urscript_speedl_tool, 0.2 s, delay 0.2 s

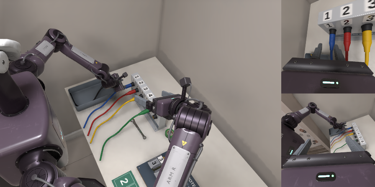R 53 614 497, -56 44 70, 83 33 46, 110. L -92 1090 987, 32 73 61, 42 47 -78, 37. Base. Camera 2064, 2 77 64, 100 -2 0

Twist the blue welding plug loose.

speedl(in_tool([0.000, 0.000, 0.000, 0.00, 0.00, 0.00]), a=5) # right
rq_move(0) # right
speedl(in_tool([0.001, 0.021, 0.015, 0.03, 0.01, 0.02]), a=5) # left
rq_move(169) # left
set_base([0.000, 0.000, 0.00])
